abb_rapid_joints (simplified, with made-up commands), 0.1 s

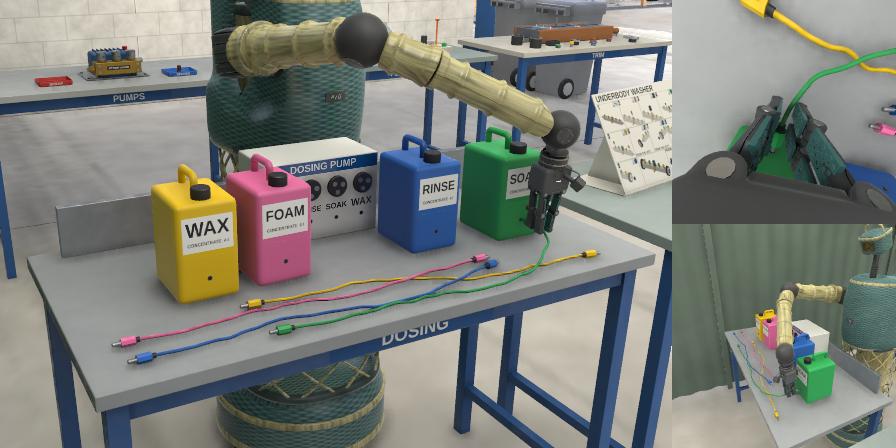R joints 102 -3 58 70 122 69 62, 779 212 64, -13 0 -99, -3 -100 1, 16. Torso joints 694. Base. Camera 2029 -1114 719, -80 49 -35, 52 85 1
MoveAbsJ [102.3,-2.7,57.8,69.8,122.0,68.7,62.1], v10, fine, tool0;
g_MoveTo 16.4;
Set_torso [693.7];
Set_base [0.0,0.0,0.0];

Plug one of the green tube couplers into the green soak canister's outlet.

MoveAbsJ [102.5,-2.5,57.8,70.6,122.0,68.4,62.6], v40, fine, tool0;
g_MoveTo 0.0;
